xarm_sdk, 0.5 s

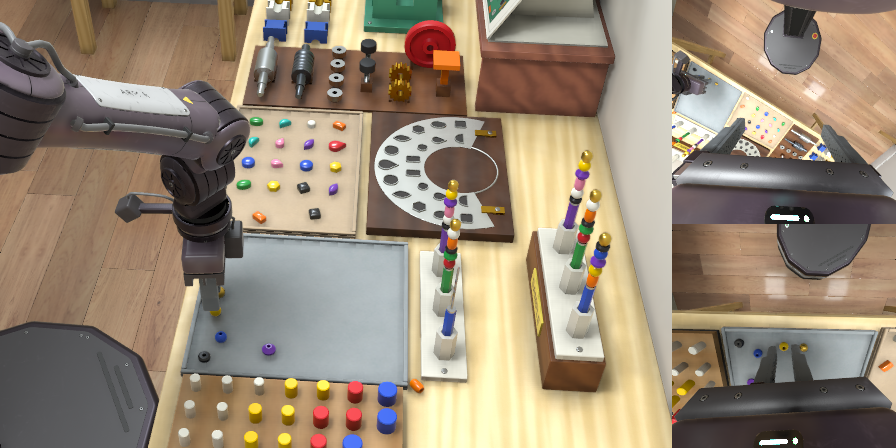R 293 -394 41, 0 0 -100, 38 93 0, 20. L 304 -52 413, 0 0 -100, 0 100 0, 110. Base. Camera 85 -1170 922, 32 65 -69, 90 -43 2
right.set_servo_cartesian([293.2, -394.5, 40.8, -179.9, 0.0, 157.9])
right.set_gripper_position(158)
left.set_servo_cartesian([304.0, -52.3, 412.9, 179.8, -0.1, 180.0])
left.set_gripper_position(850)
base.move(0.0, 0.0, 0.0)

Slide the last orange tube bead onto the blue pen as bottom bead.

right.set_servo_cartesian([295.5, -395.5, 40.1, -180.0, -0.1, 157.4])
left.set_servo_cartesian([303.9, -52.3, 412.9, 179.8, -0.1, 180.0])
